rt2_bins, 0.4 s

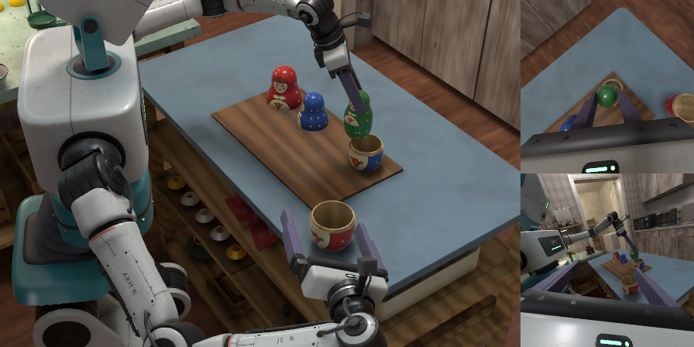R 428 -339 280, 2 100 -7, 92 -5 -39, 128. L 623 128 188, 39 -7 -92, -18 -98 0, 46. Camera 185 -1261 1214, 11 75 -65, 98 -17 -3

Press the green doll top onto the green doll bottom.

0 128 128 128 128 128 128 0 140 115 119 128 128 124 188
